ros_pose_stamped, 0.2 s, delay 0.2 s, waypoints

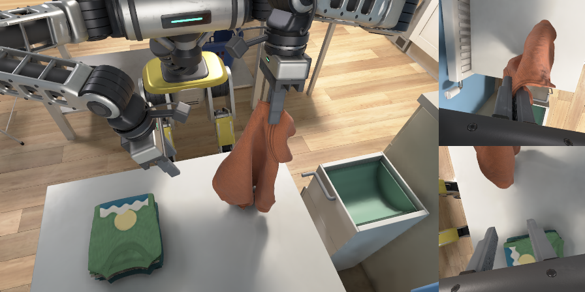R 408 -93 973, 0 32 -95, 100 0 0, 42. L 420 108 1071, 26 -8 -96, -95 13 -27, 3. Base. Camera 748 -79 1439, -60 15 -79, 24 97 1
right_pose: {position: {x: 0.4076, y: -0.0935, z: 0.9725}, orientation: {x: -0.698, y: -0.697, z: -0.118, w: 0.115}}
right_gripper: {position: 0.0419}
left_pose: {position: {x: 0.4200, y: 0.1084, z: 1.0705}, orientation: {x: -0.648, y: 0.749, z: -0.119, w: 0.073}}
left_gripper: {position: 0.0027}
base: {forward: 0.0000, left: 0.0000, turn_left: 0.000}

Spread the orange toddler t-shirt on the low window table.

right_pose: {position: {x: 0.4079, y: -0.1092, z: 0.9737}, orientation: {x: -0.677, y: -0.676, z: -0.205, w: 0.206}}
right_gripper: {position: 0.0449}
left_pose: {position: {x: 0.4196, y: 0.1098, z: 1.0771}, orientation: {x: -0.651, y: 0.747, z: -0.109, w: 0.080}}
left_gripper: {position: 0.0038}
base: {forward: -0.0005, left: 0.0001, turn_left: 0.000}
